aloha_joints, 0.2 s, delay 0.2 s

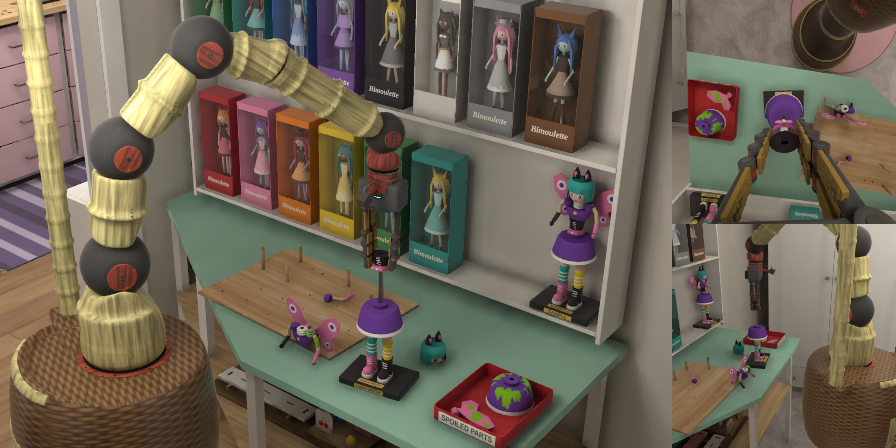R joints 3 8 25 94 0 54 -39, 579 -30 1085, -1 0 -100, -58 82 0, 36. Torso joints 253. Base. Camera -323 -1654 2064, 40 81 -44, 90 -44 -1
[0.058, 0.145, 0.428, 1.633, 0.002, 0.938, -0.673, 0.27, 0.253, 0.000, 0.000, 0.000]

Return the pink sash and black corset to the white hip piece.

[0.060, 0.150, 0.437, 1.637, 0.003, 0.917, -0.675, 0.25, 0.254, 0.000, 0.000, 0.000]
